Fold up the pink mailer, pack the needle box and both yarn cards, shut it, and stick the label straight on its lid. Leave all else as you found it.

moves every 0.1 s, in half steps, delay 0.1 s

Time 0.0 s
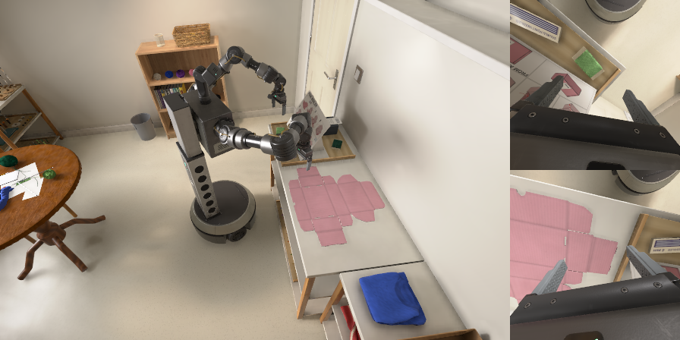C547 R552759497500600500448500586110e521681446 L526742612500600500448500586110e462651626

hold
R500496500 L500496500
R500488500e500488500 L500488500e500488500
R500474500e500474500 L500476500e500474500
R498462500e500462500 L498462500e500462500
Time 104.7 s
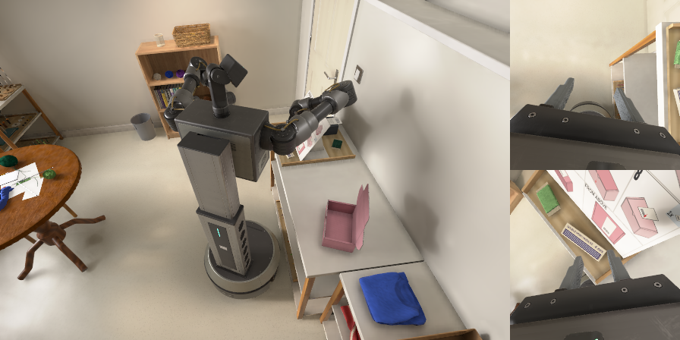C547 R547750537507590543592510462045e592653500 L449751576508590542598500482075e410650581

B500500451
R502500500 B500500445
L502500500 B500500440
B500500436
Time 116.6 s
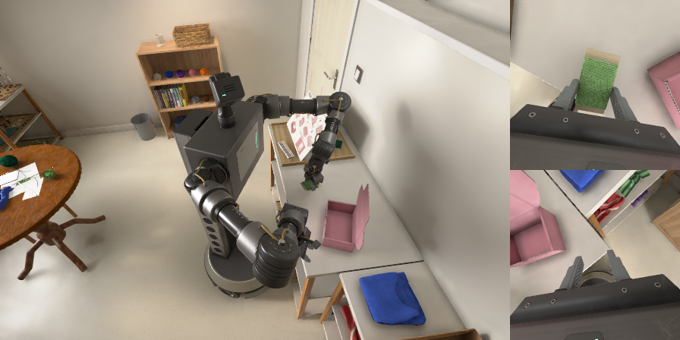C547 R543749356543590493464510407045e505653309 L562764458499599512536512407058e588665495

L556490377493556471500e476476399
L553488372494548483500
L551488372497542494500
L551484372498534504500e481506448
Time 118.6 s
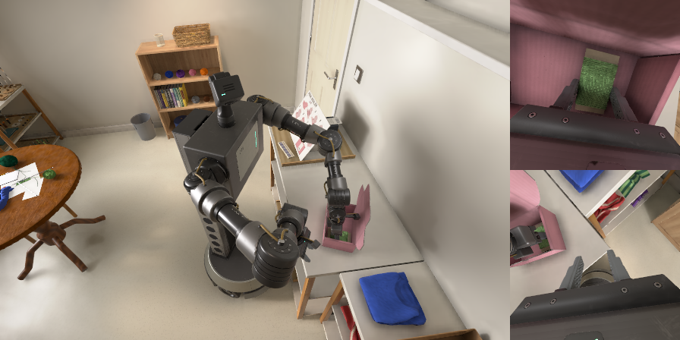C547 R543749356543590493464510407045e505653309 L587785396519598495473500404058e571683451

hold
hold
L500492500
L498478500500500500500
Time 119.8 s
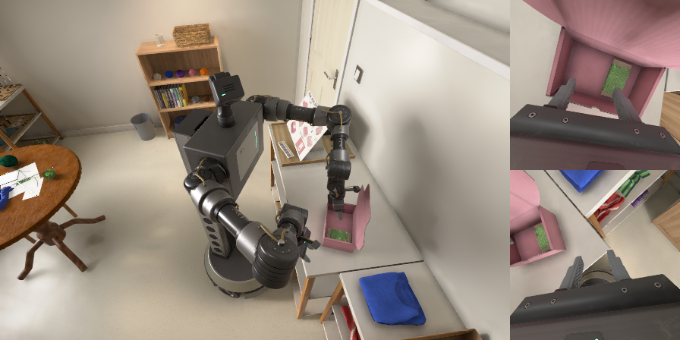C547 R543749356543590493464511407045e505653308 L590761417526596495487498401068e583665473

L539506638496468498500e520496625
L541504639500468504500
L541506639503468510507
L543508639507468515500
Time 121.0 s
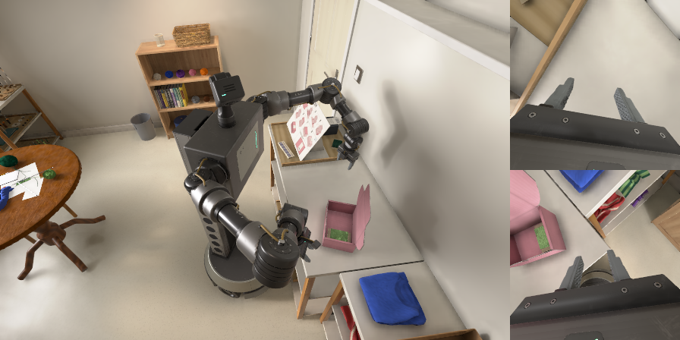C547 R543749356543590493464510407045e505653309 L616764502501599516558513419075e583665532

L533504634505462507500e490508525
L527502639506464503500
L518500642506466497500
L506500643507470491500
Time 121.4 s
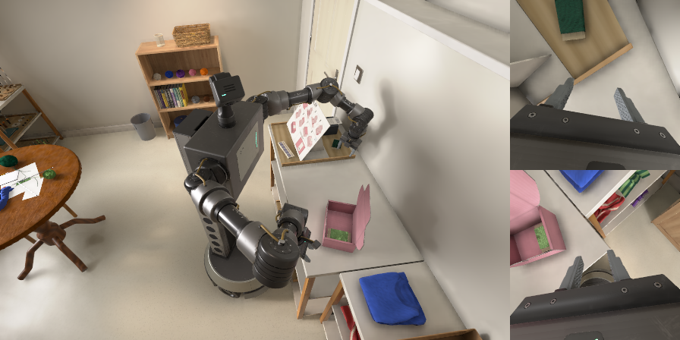C547 R543749356543590493464510407045e505653309 L623765530490598519577520439075e581667537

L499510635505476488500
L495528616503480486500
L494534586503484488500
L495524548503490492500
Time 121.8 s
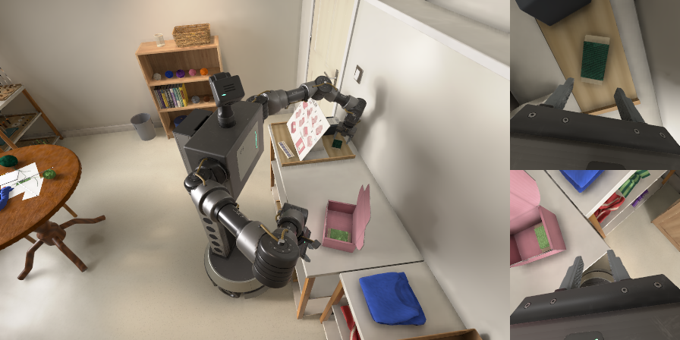C547 R543749356543590493464510407045e505653309 L624768558493598520588516455075e575670549

L500510518
L499504506
L500500500500500498500
hold
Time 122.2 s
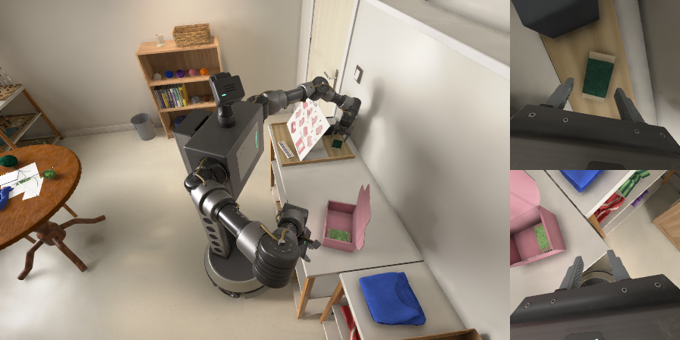C547 R543749356543590493464510407045e505653309 L623771564495598521590513459075e573673553

hold
L500526500500498500500
L498550498
L498556498500498500500
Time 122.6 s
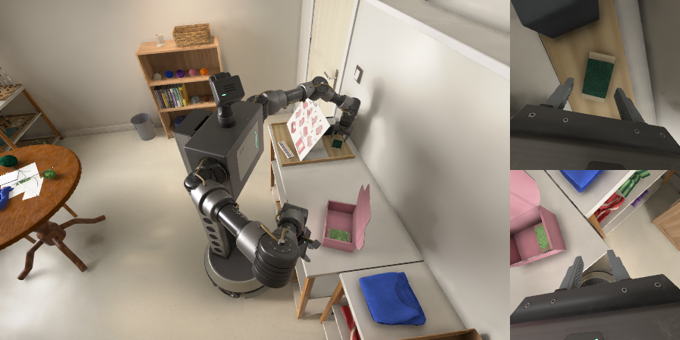C547 R543749356543590493464510407045e505653309 L623773565496598521591512460075e573674552

L500544500
L500528500
L498514500
hold
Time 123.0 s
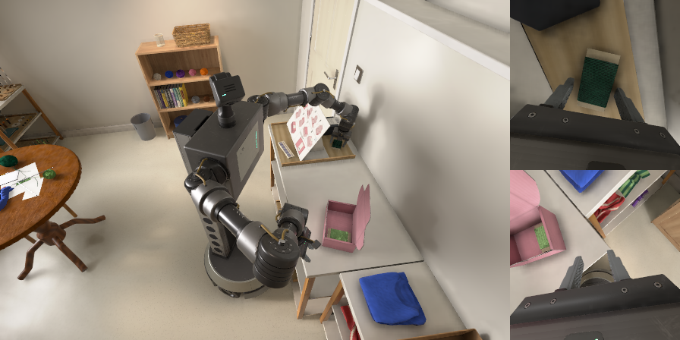C547 R543749356543590493464510407045e505653309 L623783564496598521591512461075e575680549

hold
hold
L500500500500500500470
hold
hold
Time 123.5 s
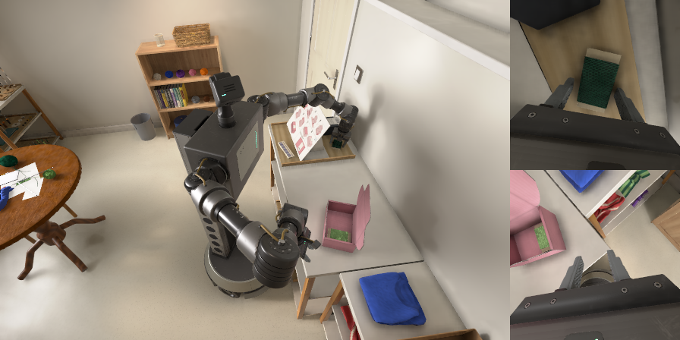C547 R543749356543590493464510407045e505653309 L623783564496598521591512461075e575681549

hold
hold
hold
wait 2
L500480500
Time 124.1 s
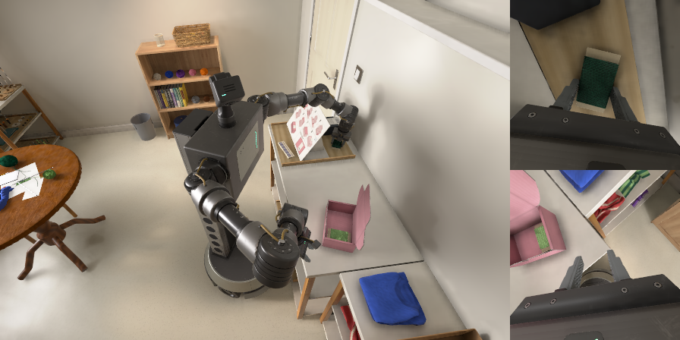C547 R543749356543590493464510407045e505653309 L623783564496598521591512461058e575681549

L501458494500502502500
L504436462499508506500
L506428422501516512500
L505444386502522516500
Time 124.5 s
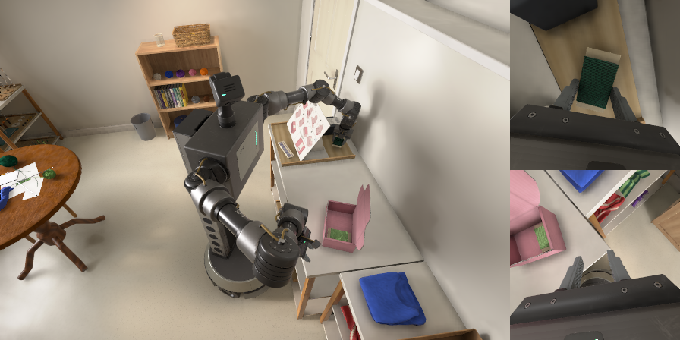C547 R543749356543590493464510407045e505653309 L623774560494598521589514458058e575676550

L501470367502526516500
L496488357501530512500
L487492362499534506500
L477492367496538498500
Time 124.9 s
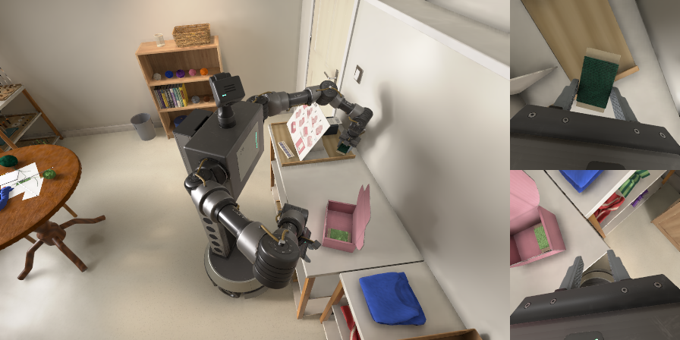C547 R543750355543590493464510407045e505653309 L623768532490597524578523441058e581671538

L469488368495542491500
L464488370493544489500e508480479
L461488368493548487500e511480471
L456488369495548489500e514486461
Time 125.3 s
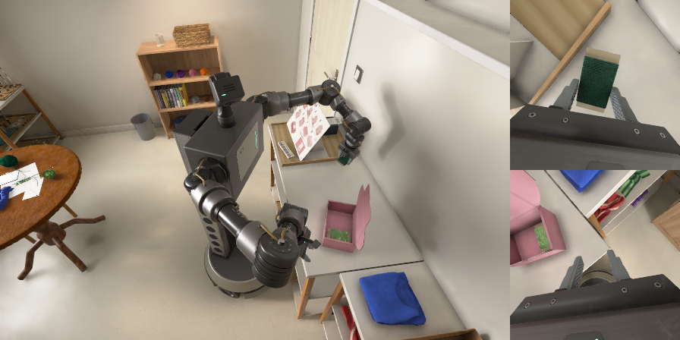C547 R543749356543590493464510407045e505653309 L617766505503597522557517420058e583668532

L454488369495548491500e515490447
L452490371495546493500e515494429
L452490369494544495500e516494419
L454490371496540498500e511496411
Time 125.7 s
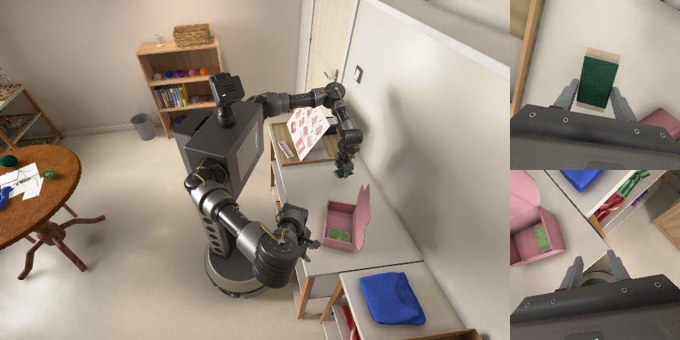C547 R543750356543590493464510407045e505653309 L607764478516598515528511405058e586665520

L457488365496540500500e508496396
L457492367500538498500e501482384
L463482366500536496500e492470371
L463486366503534494500e484480372
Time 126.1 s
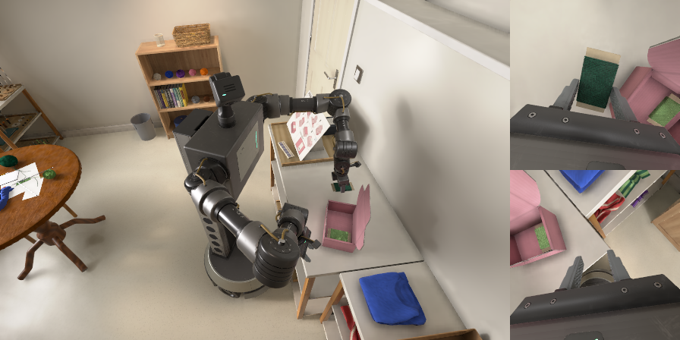C547 R543749356543590493464510407045e505653309 L599761451521597509500509400058e588663499

L469490364503532494500e474492371
L475512369504530502500
L483536384505526511500
L493556427503516510500
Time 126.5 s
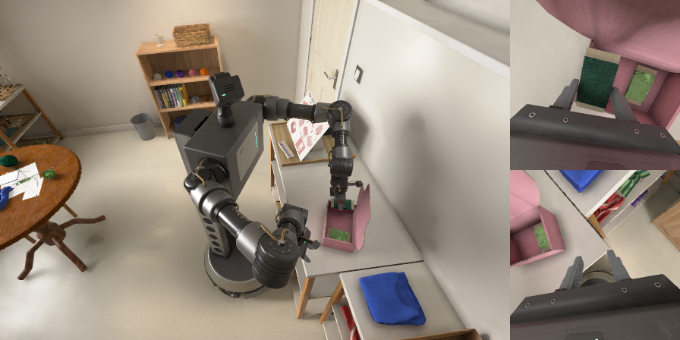C547 R543749356543590493464510407045e505653309 L593761423522597507478512403058e583662472

L501568472e488564475
L506574499e495562493
L506572505
L504560502
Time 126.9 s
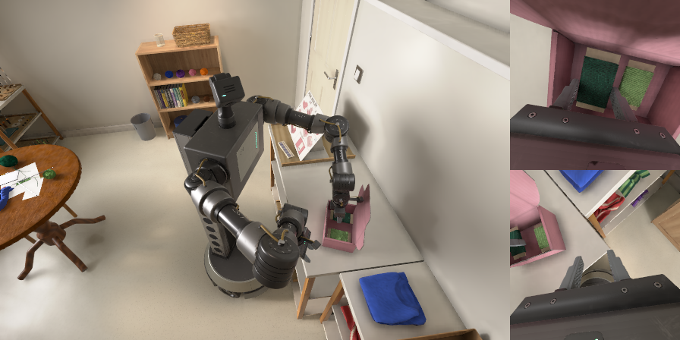C547 R543749356543590493464510407045e505653309 L593775416519598507473512405058e579674463

L500546500
L500528500
L500514502
L500504502
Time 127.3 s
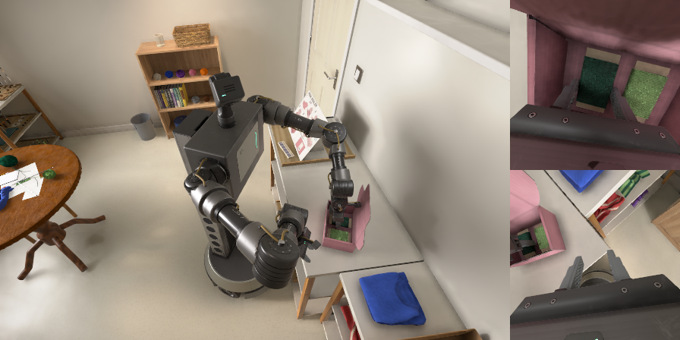C547 R543750356543590493464511407045e505653309 L593784416520598507473512405058e578681461

hold
hold
hold
hold
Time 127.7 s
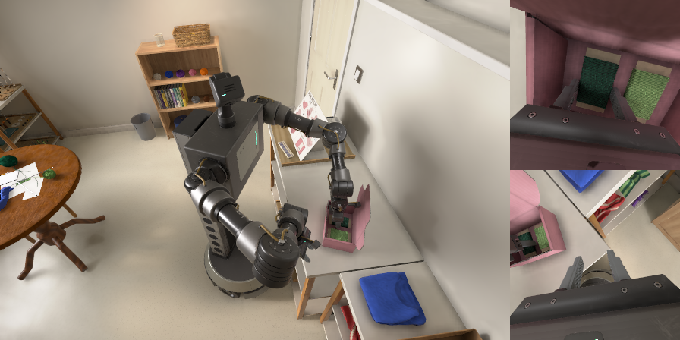C547 R543749356543590493464510407045e505653309 L593784417520598507473512404058e578681461

hold
hold
L500498502
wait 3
L500500500500500500510
hold
hold
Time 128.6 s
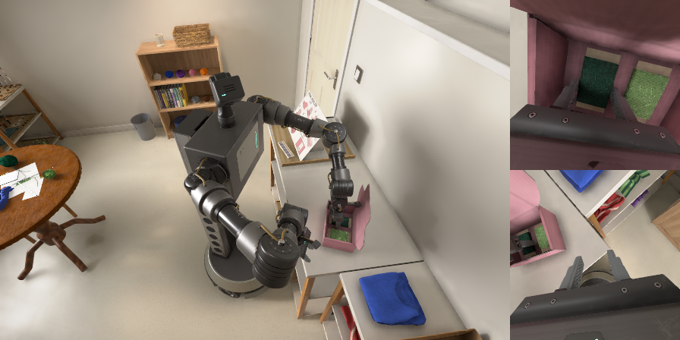C547 R543749356543590493464510407045e505653309 L593784417520598507473512404058e578681462

hold
hold
hold
L500492500
L500480500
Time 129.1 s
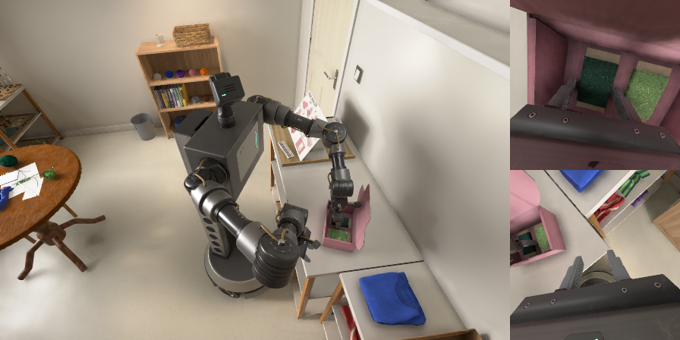C547 R543749356543590493464510407045e505653309 L593784417520598507473512404068e578681462

L498444500
L494396501
L485380527500504500500
L471406570500510502500
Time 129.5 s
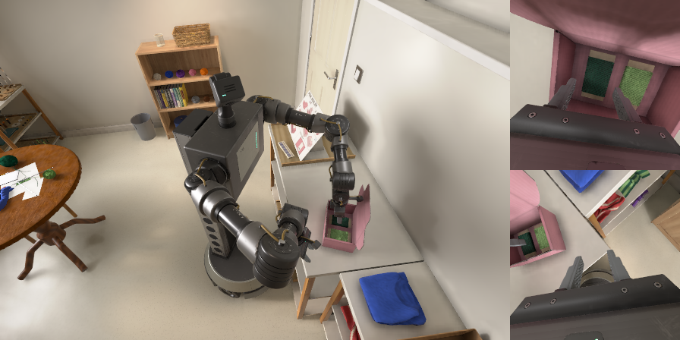C547 R543750356543590493464511407045e505653309 L592769417520598507473512405068e580673464

L458448604497518506500
L448480622495528512500e532472630
L440498623488536517500e524490647
L434504618482540520500
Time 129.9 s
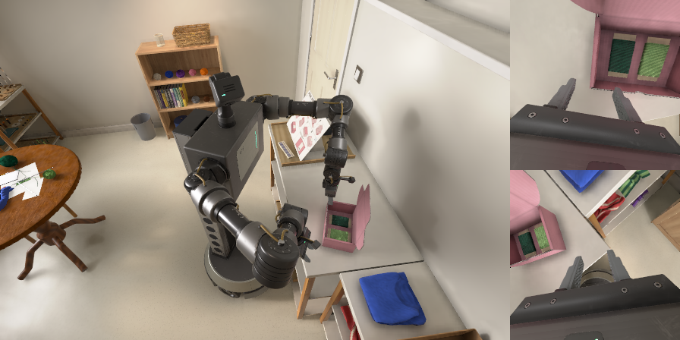C547 R543749356543590493464511407045e505653309 L583759438516599501457508410068e586662484

L431502614476542524493
L429500614473542528500
L429498614471540531500
L429498614473538534500
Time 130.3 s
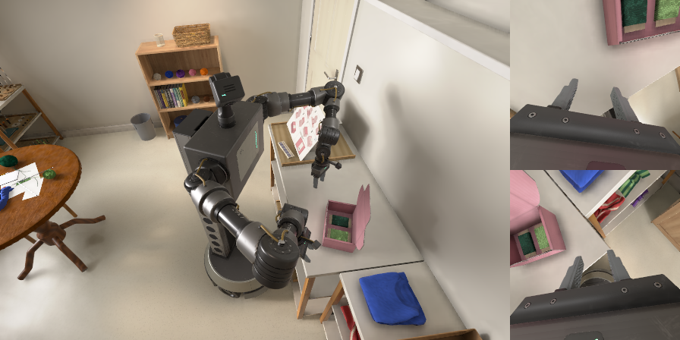C547 R543749356543590493464511407045e505653309 L569760461497598482434484427061e586665522

L428496618473536534500e415520677
L430496618473532530500e400514657
L434498622474526522500e390510644
L438502623475520512500
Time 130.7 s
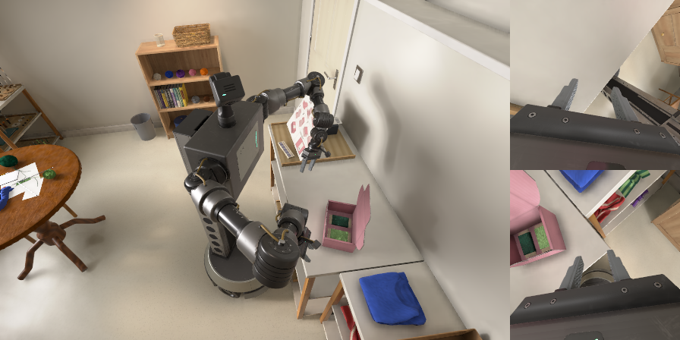C547 R543749356543590493464511407045e505653309 L555759485471590467425457450061e569669559

L444504625476516500500
L449506628479510490500
L455508628486506481500
L462512627493504471500
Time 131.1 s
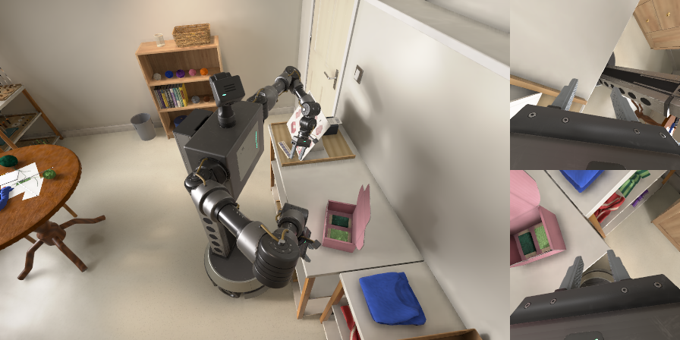C547 R543749356543590493464510407045e505653309 L544760511470584456419452465061e539671585

L469516630501504464500e322502551
L477520632512502461500e330502532
L483522631522502460500e352498516
L488522625532502463500e377496502
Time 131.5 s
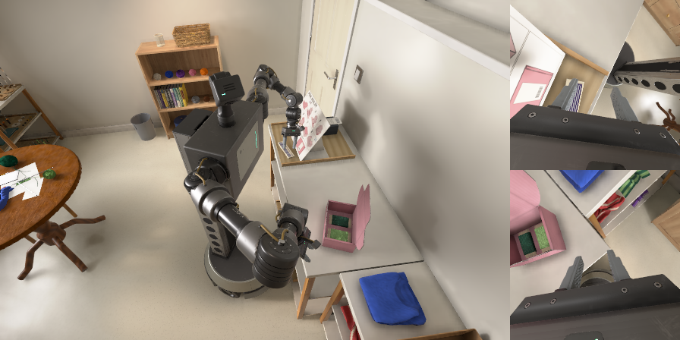C547 R543749356543590493464510407045e505653309 L538763539491591459409476466061e502671597

L495518598531502469500
L498512562522500480500
L501506526511500491500
L503502508
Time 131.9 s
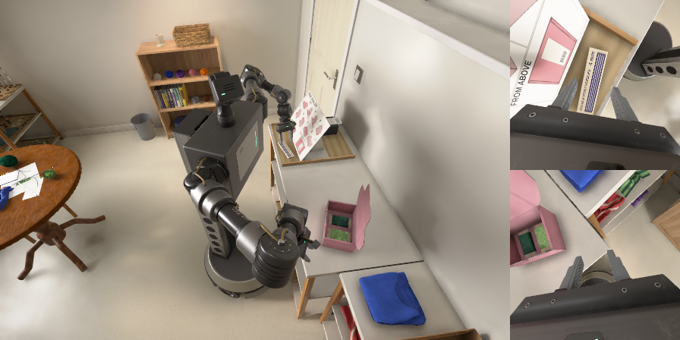C547 R543749356543590493464510407045e505653309 L536766555508596474407498464061e482671596

hold
hold
hold
L499548506
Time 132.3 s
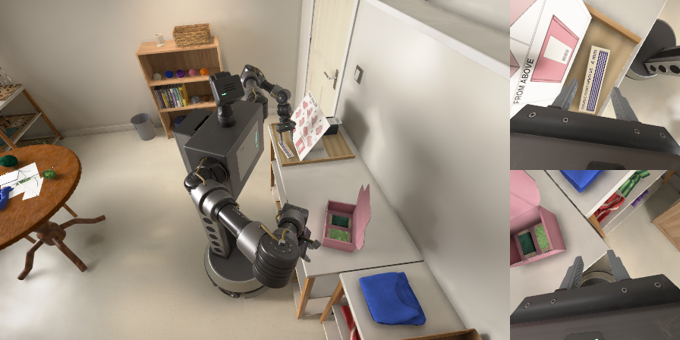C547 R543749356543590493464510407045e505653309 L537766556509597476407500464061e482671596

L499592510e520544500
L499590510502498498500
L500556504
L498526500500500500500
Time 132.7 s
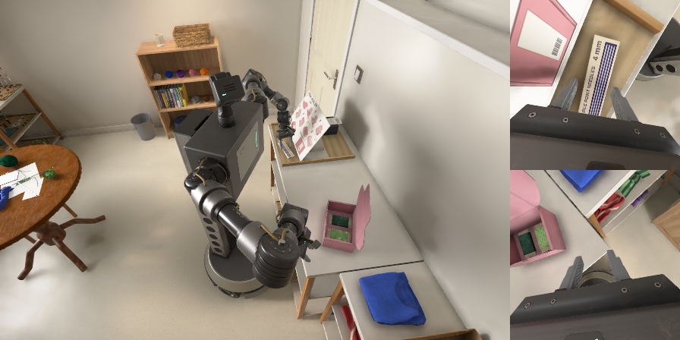C547 R543749356543590493464510407045e505653309 L537782558510597476407500464061e485677596

L498510498500500500470
hold
L500502500
hold
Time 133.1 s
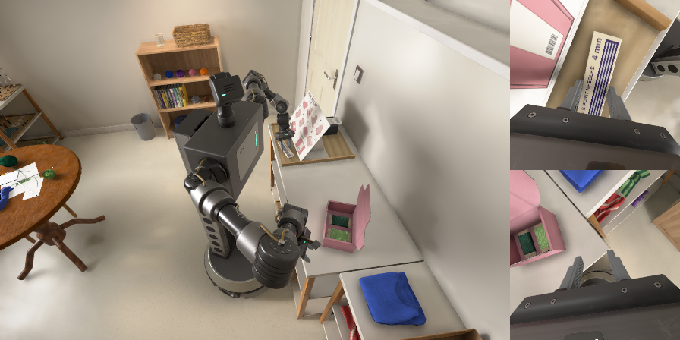C547 R543749356543590493464511407045e505653309 L536784557510597476407500464044e486679596

hold
hold
L500482502
L500460496500502502500
L500436462497504510500e520474504
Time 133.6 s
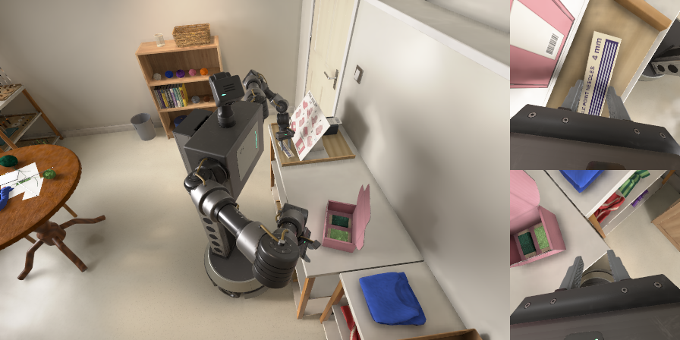C547 R543749356543590493464510407045e505653309 L537783558510597476407500464043e486678596

L501428424494504520500e564474504
L504444392491502533500e621486500
L508466374488500541500
L515480369488500541500
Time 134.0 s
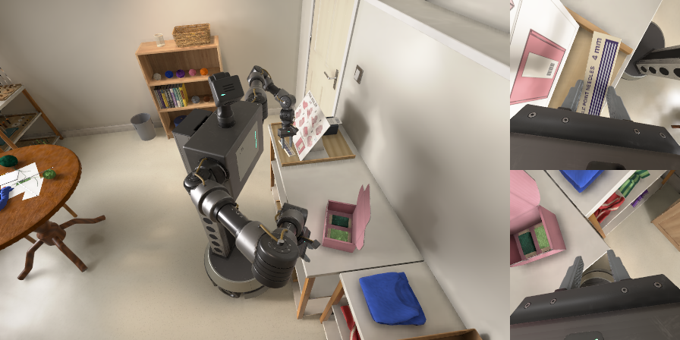C547 R543749356543590493464510407045e505653309 L537770544497596472407487466043e498673597

L517486365486502537500
L523486366489506527500
L531486366492510515500
L539486369494516503500
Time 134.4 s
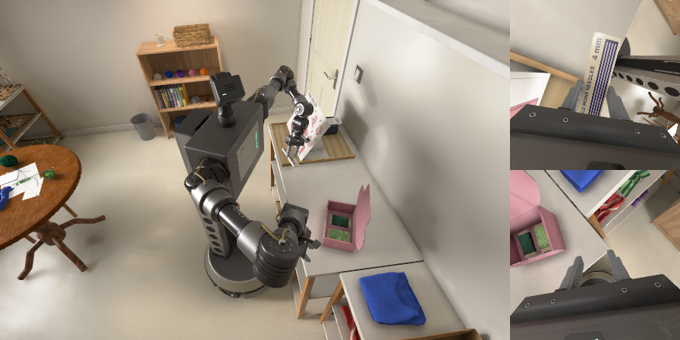C547 R543749356543590493464510407045e505653309 L541767517473590466413462469043e535672588

L547486370494520495500
L553486372497524488500
L554488377500524480500
L556488379503526474500
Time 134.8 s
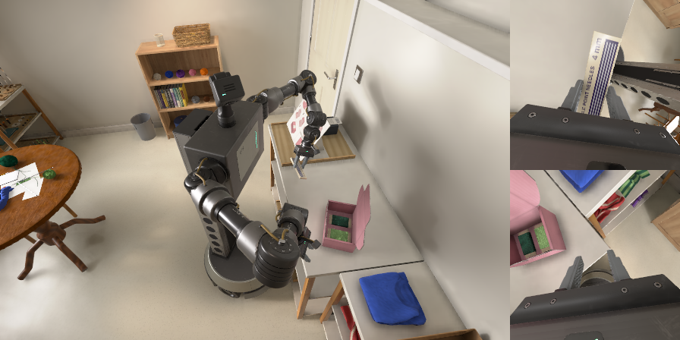C547 R543749356543590493464510407045e505653309 L550764491470590467409463482043e562671567

L558488379505528470500
L560490381505530468500
L560492383505528468500
L560490383505526472500
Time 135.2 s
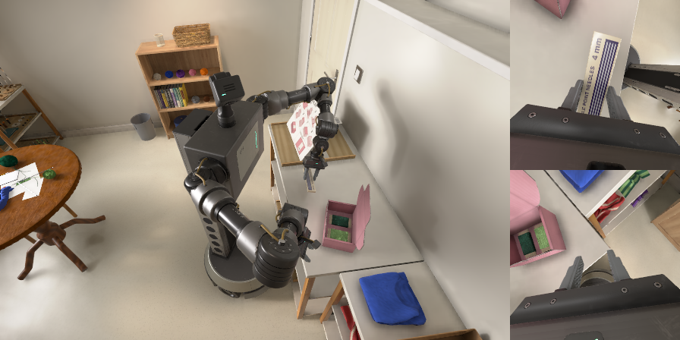C547 R543749356543590493464510407045e505653309 L562762466482595475402482501043e581669538

L562488379505524474500
L560488379502520482500e518482373
L558488377497516488500e507484384
L558490377494512495500
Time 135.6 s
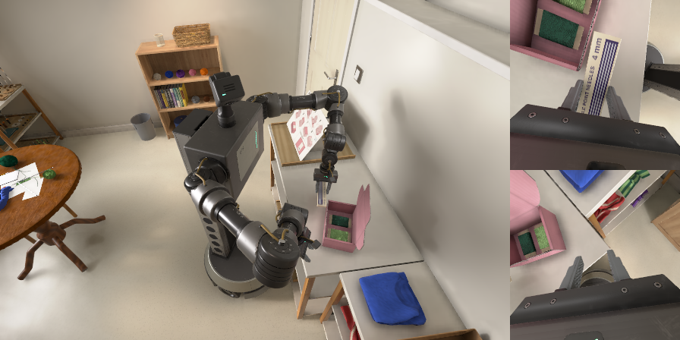C547 R543749356543590493464510407045e505653309 L574760441495598480402498518043e588665510

L556498377492510501500
L550520382494508503500
L545540392496506502500
L529554432
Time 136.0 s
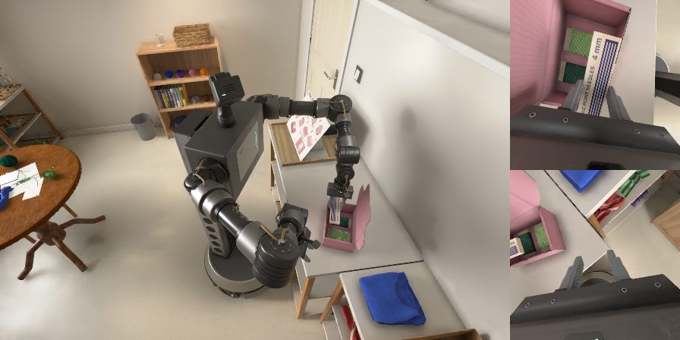C547 R543749356543590493464510407045e505653309 L586760416493597477403499526043e587666487

L514560475
L506564503498500498500
L503562506
L504554504
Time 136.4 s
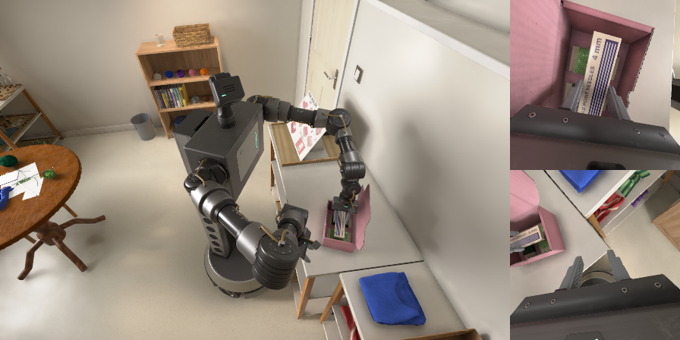C547 R543749356543590493464511407045e505653309 L590772407493597476404500527043e584675477

L502544502
L500528500
L500512500
L500504502
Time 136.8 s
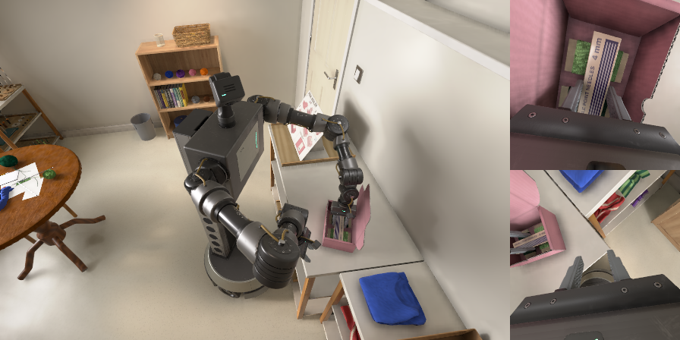C547 R543750356543590493464511407045e505653309 L590781407493597476404500527043e583682476

hold
hold
hold
R531486513 L500502500500500500511
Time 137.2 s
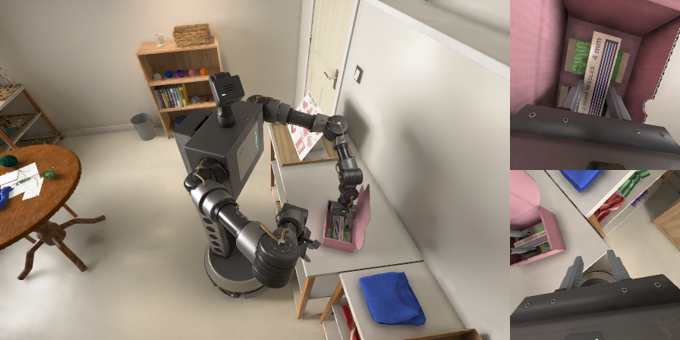C547 R543749356543590493464510407045e505653309 L590782407494597475404500527043e583682476

R562472526500494502500 L500500500
R577466536493468509500 L500488502
R575468537486440519500e525466533 L500468502
R571468537484422523500e528464539 L495428506
